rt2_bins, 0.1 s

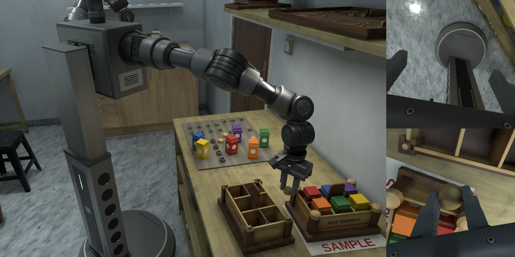R 135 -836 150, 0 1 -100, 14 99 1, 30. L 338 190 415, 0 0 -100, 0 -100 0, 110. Base. Camera -637 -1092 770, 67 58 -46, 65 -76 -2

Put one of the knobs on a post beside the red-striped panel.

0 110 125 128 128 128 135 255 128 128 128 128 128 128 0 128 128 128
